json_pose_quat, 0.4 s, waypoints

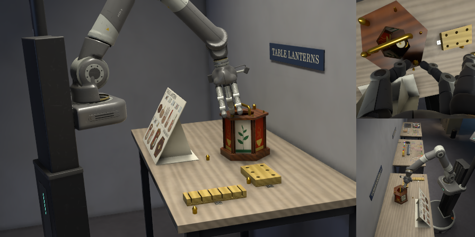R 587 -142 220, 15 -10 -98, -58 -81 0, 22, tips 0 -24 176, 30 118 163, 0 21 178, -30 117 163. Base. Camera -483 -1592 614, 48 85 -23, 86 -50 -6
{"arm": {"position": [0.587, -0.142, 0.220], "rotation": [0.027, 0.948, -0.304, 0.087], "gripper": 0.022, "thumb": [0.000, -0.024, 0.176], "index": [0.030, 0.118, 0.163], "middle": [0.000, 0.021, 0.178], "ring": [-0.030, 0.117, 0.163]}, "base": [0.000, 0.000, 0.000]}

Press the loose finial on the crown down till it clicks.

{"arm": {"position": [0.588, -0.143, 0.228], "rotation": [0.013, 0.952, -0.305, 0.036], "gripper": 0.021, "index": [0.030, 0.124, 0.158], "ring": [-0.030, 0.125, 0.157]}, "base": [0.000, 0.000, -0.001]}
